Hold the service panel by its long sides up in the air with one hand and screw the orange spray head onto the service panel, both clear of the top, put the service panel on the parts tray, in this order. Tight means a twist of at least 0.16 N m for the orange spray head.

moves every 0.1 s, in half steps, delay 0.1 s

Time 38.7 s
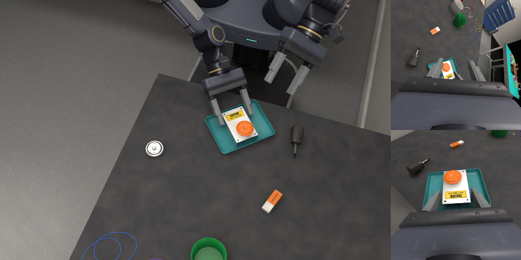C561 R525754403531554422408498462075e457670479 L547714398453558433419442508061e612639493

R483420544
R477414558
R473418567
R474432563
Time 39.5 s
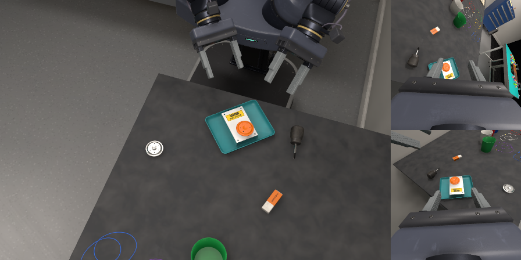C561 R517729422531553422408498462075e457647510 L547714398453558433419442508061e612639492

hold
R500498502500498500500
hold
hold
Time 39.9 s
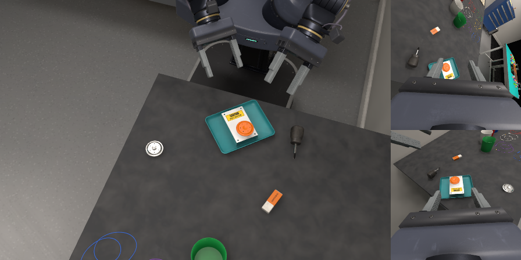C561 R517729422532554422408498461075e457647511 L547714398453558433419442508061e612639492

hold
hold
hold
hold
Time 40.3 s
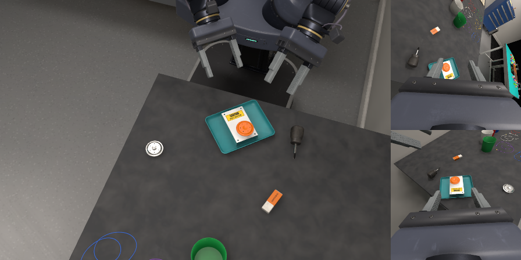C561 R517729422532554422408498461075e457647510 L547714398453558433419442508061e612639492

hold
hold
hold
hold
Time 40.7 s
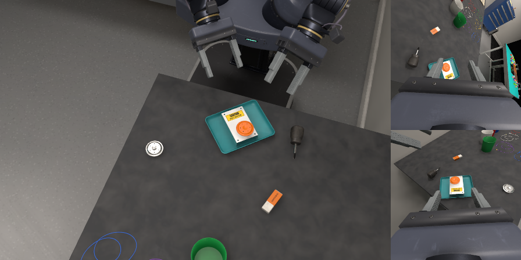C561 R517729422532554422408498461075e457647510 L547714398453558433419442508061e612639492

done
